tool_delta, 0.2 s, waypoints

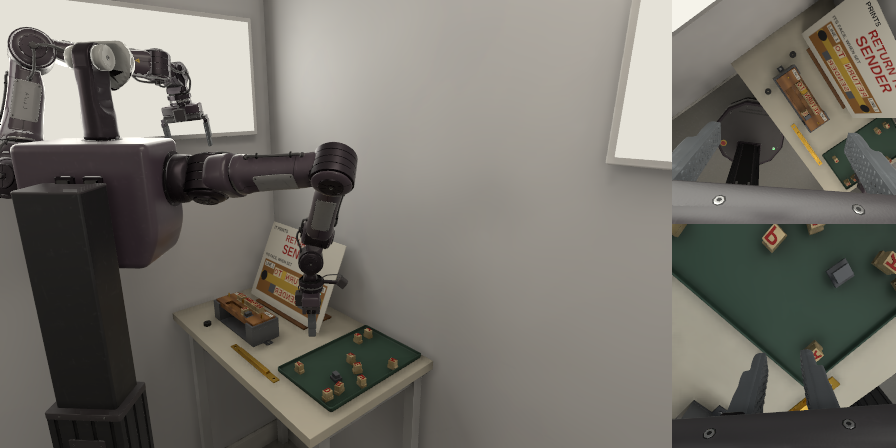R -73 620 1090, 0 100 0, 2 0 -100, 28. L -457 126 1364, 10 99 12, 99 -10 3, 110. Base. Camera 738, 0 28 96, 100 1 0

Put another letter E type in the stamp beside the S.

R553544514500501476500 L499501500500500500500 B500500500
